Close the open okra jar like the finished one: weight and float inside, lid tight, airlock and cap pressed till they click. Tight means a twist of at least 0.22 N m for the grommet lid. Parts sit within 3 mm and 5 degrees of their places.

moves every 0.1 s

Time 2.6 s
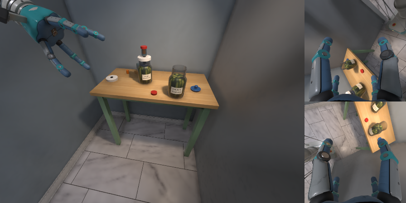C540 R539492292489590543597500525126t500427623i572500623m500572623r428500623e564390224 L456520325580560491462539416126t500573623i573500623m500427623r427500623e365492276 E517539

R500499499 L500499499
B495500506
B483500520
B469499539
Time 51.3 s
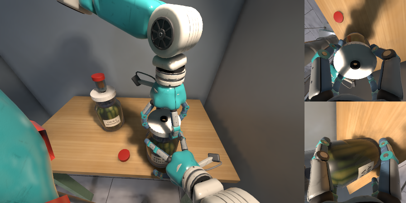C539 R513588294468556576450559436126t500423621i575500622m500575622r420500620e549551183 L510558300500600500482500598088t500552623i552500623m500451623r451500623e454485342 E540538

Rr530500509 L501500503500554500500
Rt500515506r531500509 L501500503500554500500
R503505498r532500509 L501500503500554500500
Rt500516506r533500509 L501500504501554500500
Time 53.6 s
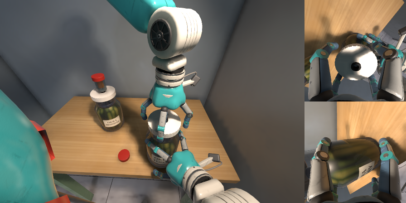C539 R513587294467555577450559436126t500424621i575500622m500575622r422500621e549550183 L510559301500600500597500475105t500559623i559500623m500441623r440500623e461472342 E540538

Rt500524506r546500507
hold
L500499500500497500500
L500499500500481500500
Rt500525506 L500500500500463500500
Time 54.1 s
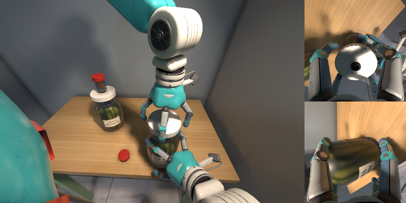C539 R513587294467555577450559436126t500424621i575500622m500575622r422500621e549551183 L510559301500600500599500487105t500559623i559500623m500441623r440500623e460473342 E540538

L499500500500456500500
L499499500500454500500
Rt500526507 L500499499501454500500
L500499500501453500500
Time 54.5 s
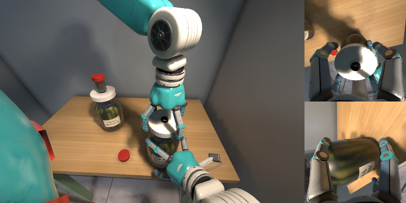C539 R513587294467555577450559436126t500424621i575500622m500575622r422500621e549550183 L510559301500600500585500553105t500559623i559500623m500441623r440500623e458477342 E540538

L500499500500453499500
Rt500527507 L500499500500454499500
L500499499500454500500
L500499500501454500500
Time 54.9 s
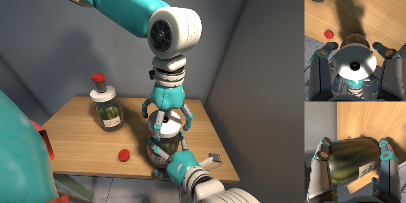C539 R513587294467555577450559436126t500424622i575500622m500575622r422500621e549551183 L510559301500600500530500595105t500559623i559500623m500441623r440500623e455482342 E540538

Rt500528506r546500507 L500499500501454500500e498508499
L500500500500454500500
L500499500500454500500
Rt500528506 L500499500500457500500
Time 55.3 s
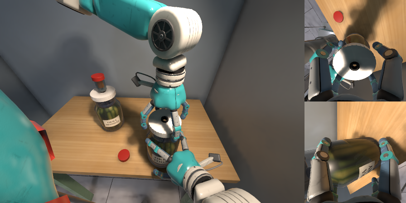C539 R513587294467555577450559436126t500424621i575500622m500575622r422500621e549550183 L510559301500600500461500592105t500559623i559500623m500441623r440500623e454486341 E540538

Rt500529506 L500499500500473499500
hold
L500499500500499500500
Lt500495500i496500500m500504500r505500500
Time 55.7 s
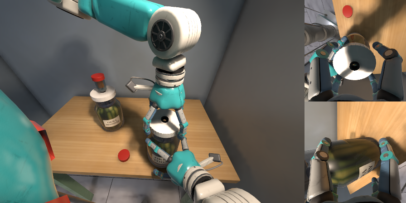C539 R513587294468555577450559437126t500424622i575500622m500575622r422500621e549551183 L511559301500600500440500580105t500559623i559500623m500441623r440500623e453488341 E540538

Rt500529507 Lt500494500i495500500m500505500r506500500
Lm500505500r506500500
Li495500500m500505500r506500500
Rt500528507 Li495500500m500505500r506500500
Lt500499500i495500500m500505500r506500500
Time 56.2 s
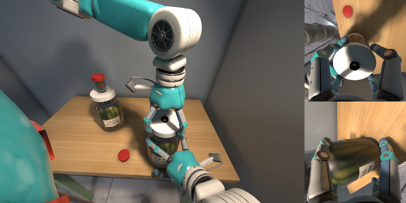C539 R513587294468555577450559437126t500424622i575500622m500575622r422500621e549551183 L511559301500600500440500580093t500554623i553500623m500447623r449500623e453488341 E540538

Lt500497500i501500500m500501500r506500500
Rt500528507 Lt500496500i501500500m500499500r501500500
Lt500496500
Lt500501500i498500500m500502500r503500500
Lt500496500i491500500m500509500r510500500
Lt500492500i485500500m500516500r517500500
L499499500500503500500t500489499i482500499m500518499r519500498
L499499500500521500500
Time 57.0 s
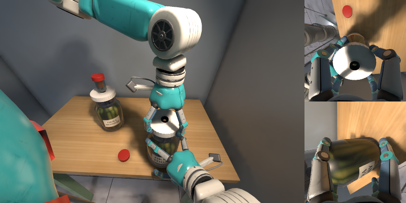C539 R513587294468555577450559437126t500424622i575500622m500575622r422500621e549551183 L511559301500600500441500581088t500550623i552500623m500449623r451500623e453487341 E540538

L499499500500540500500r518500498
L499499500500548501500t500490500
L499499500500549501500
L499499500500550500500
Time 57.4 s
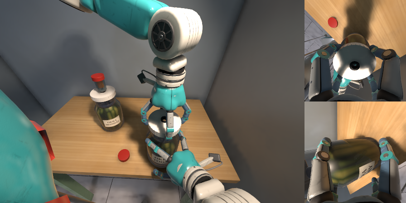C539 R513587294468555577450559437126t500424622i575500622m500575622r422500621e549551183 L511559301500600500504500600088t500550623i552500623m500449623r451500623e455483342 E540538

L499499500500550500500
L499499501500550501500e506487501
L499499501500549501500
L499499501500549501500
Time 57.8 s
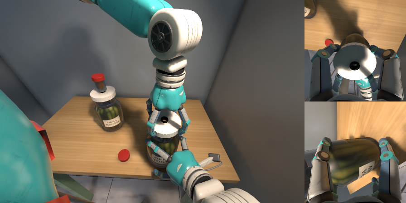C539 R513587294468555577450559437126t500424622i575500622m500575622r422500621e549551183 L511560301500600500572500570088t500550623i552500623m500449623r451500623e457479342 E540538

L499499501500550501500
L499499502500550500500
L499499502500546500500
L499499502500529501500
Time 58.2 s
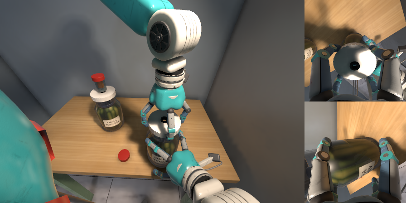C539 R513587294468555577450559437126t500424622i575500622m500575622r422500621e549551183 L511560301501600500600499504088t500550623i552500623m500449623r450500623e459475342 E540538

hold
hold
hold
R502502497t500519504i507500495m500507495r537500507 Lt500495500i492500500m500508500r509500500
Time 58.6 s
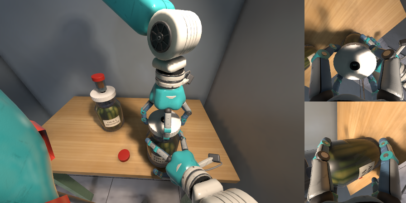C539 R513587294469555577449559437126t500424622i575500622m500575622r422500621e548551183 L511560301500600499600500497088t500550623i551500623m500449623r450500623e460474342 E540538

R502496497t500506500i515500489m500515489r525500505 L499497501t500499500i499500500m500500501r500500501
R501492497t500499496i517500488m500517488r518500504 Lt500501500i502500500m500498500r499500500
R502490497t500495495r513500503 L500497501t500502500i503500500m500497500r498500500
R503493498t500491493r506500500 L500497500t500503500i505500500m500496500r498500500
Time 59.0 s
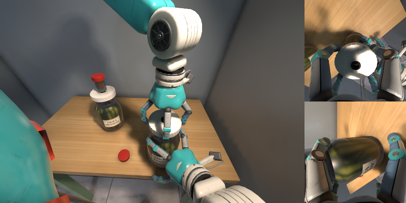C539 R513585293468557576451558435126t500423618i590500612m500590612r429500622e548551182 L510559301500600500600500496092t500553623i553500623m500447623r447500623e460474342 E540538

Rt500487493r499500499 Lt500507500i508500500m500492500r492500500
Rt500488494r493500497 Lt500508500r491500500
Rt500492496r489500496 Lt500505500r494500500
Rr486500493
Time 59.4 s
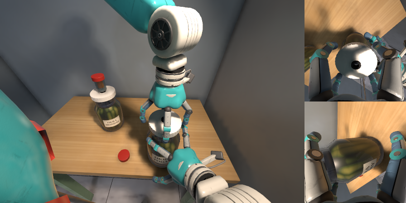C539 R513584293468557575451558435126t500409611i592500611m500592611r424500620e549551182 L510559301500600500600500495107t500561623i560500623m500440624r439500623e460473342 E540538

Rr484500491
R500498499r487500492 L499499499
hold
hold
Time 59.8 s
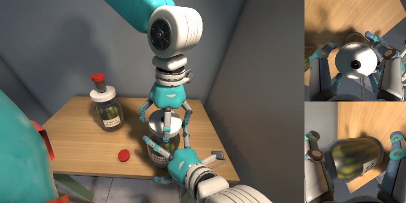C539 R513584293468557575451558435126t500408610i592500611m500592611r409500611e549551182 L510559301500600500600500495107t500561623i560500623m500440624r439500623e460473342 E540538

hold
R502498491 L499490499
R506497482 L499481500t500495500i496500500m500503500r504500500
R510496475e507502475 L499477503500497500500t500487500i488500500m500511500r512500500
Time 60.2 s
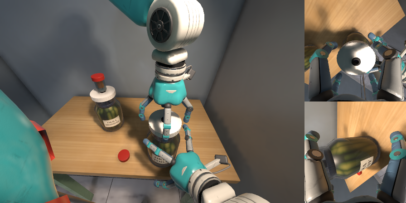C539 R515583289468557575451558435126t500408610i592500611m500592611r407500610e551551178 L510555301500600500600500495106t500560623i560500623m500440623r439500623e459471342 E540538

R512497471t500505504i496500503m500496503r504500503e507501470 L497477509500493500500i488500500
R515500469499503499500t500513509i488500508m500488508r512500508e503499467 L493476519500485500500i488500500m500511500r511500500
R518503468499506499500t500513509i488500508m500488508r512500508e498498464 L488475529500476500500t500496500i488500500m500511500r512500500
R522504463499508499500t500512508i488500508m500488508e494496458 L482476537500471500500i488500500m500511500r512500500
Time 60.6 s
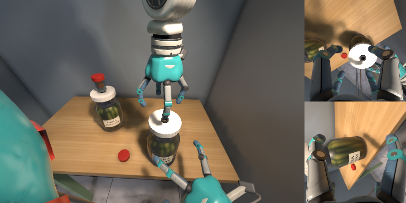C539 R522584276472558576448558437126t500418617i584500616m500584616r416500616e552551164 L507545309500600500598500518081t500548623i546500623m500453624r453500623e450463343 E540538

R524505457498510499500t500510506i489500507m500489507r512500507 L477479541500469500500t500496500i488500500m500512500r512500500
R524504454498511499500t500501500i495500502m500495502r506500503 L473484541501468500500t500493500i495500500m500507500r505500500e456485497
R523502454498511498500t500499499i497500501m500497501r502500501 L471490541501468500500t500491500i495500500m500505500r505500500e460487494
R521501454499511498500t500501500i497500501m500497501r504500502 L468495541500469500500t500499499m500503499r503500499
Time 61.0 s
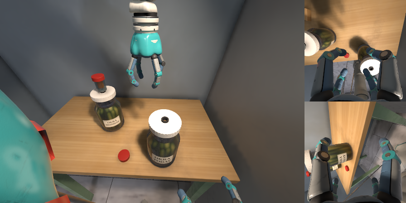C539 R533586256486561578440557444126t500423621i575500621m500575621r424500621e547546142 L496538328500600500578500562065t500541623i536500623m500463624r463500623e431456342 E540538

R517499457499510499500t500502502i498500502m500498502r502500502 L466498539500471500500t500496499i490500498m500510498r510500498
R512498467499508499500t500503502e484481469 L464502538500471500500t500495500i499500500m500503500r502500500
R508498478499506499500i495500503m500495503r501500501e485486480 L463506537500471500500t500495500
R504499489t500506502i488500504m500488504r509500503e492493490 L462510534501473501500t500496501
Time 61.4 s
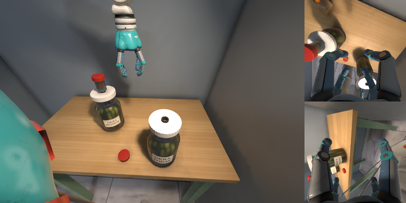C539 R539586241496563578434557451126t500426622i573500623m500573623r426500622e541539128 L481539345501600499543500590055t500536623i532500623m500468623r467500623e415455338 E540538

Rt500501501i500500499m500500499r502500501 L461513532501474501500t500498500
R500499500i503500498m500503498 L462515531500475500500m500499500
Ri506500498m500506498 L461517530500475500500
L461520527501476500500
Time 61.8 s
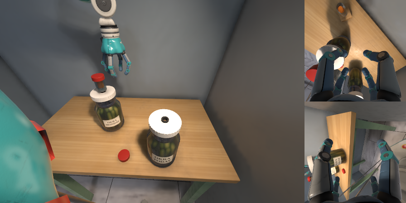C539 R540586240497563578434557451126t500427623i571500623m500571623r428500623e541538127 L463546359500600499505501600054t500534623i534500623m500467623r466500623e406457334 E540538

L461522525501477500500
L461525523500478500500
L462527522500479500500
L464530520501480500500e501510502
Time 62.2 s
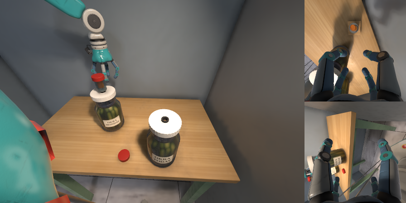C539 R539586240497563578434557451126t500427623i573500623m500573623r427500623e541538127 L446558370501600499471501596054t500534623i534500623m500466623r466500623e402461332 E540538

L465532517501481501500
L471532514500485501500
L476531510500489500500
L485525506
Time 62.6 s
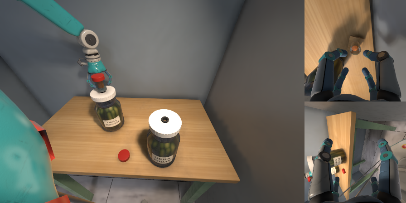C539 R539586240497563578434557451126t500427623i573500623m500573623r427500623e540538127 L433573376500600500449500586054t500534623i534500623m500466623r466500623e404468334 E540538

L492519503
L497510501
hold
hold
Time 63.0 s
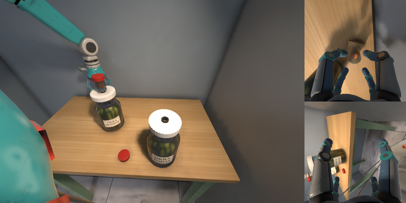C539 R539586240497563578434557451126t500427623i573500623m500573623r427500623e540538127 L431578377500600500448500586054t500534623i534500623m500466623r466500623e405472335 E540538

hold
hold
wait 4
Re500500499 Le495506497
Le490510494
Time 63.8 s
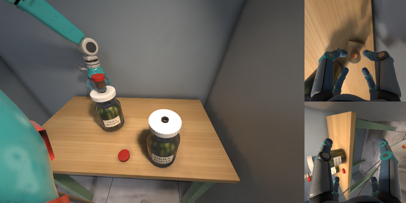C539 R539586240497563578434557451126t500427623i573500623m500573623r427500623e540538127 L431578378500600500448500586054t500534623i534500623m500466623r466500623e404473334 E540538

R500499500 L499500499e491512495
Le492511495
L501499499e493509495
Le493511495
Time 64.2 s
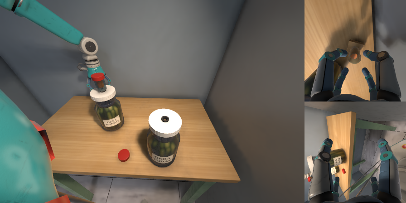C539 R540586241497563578434557451126t500427623i573500623m500573623r427500623e541538127 L431578377500600500448500586054t500534623i534500623m500466623r466500623e400477332 E540538

Le493513495
Le493512494
Le494512495
L500499500e494514494
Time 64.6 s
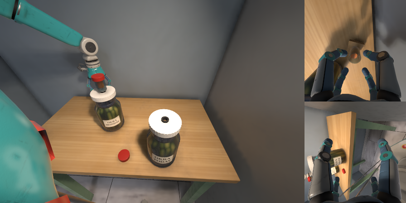C539 R540586241497563578434557451126t500427623i573500623m500573623r427500623e541538128 L431578377500600500448500586054t500534623i534500623m500466623r466500623e397482329 E540538

Le494515493
L500499500e494515492
Le496516494
hold
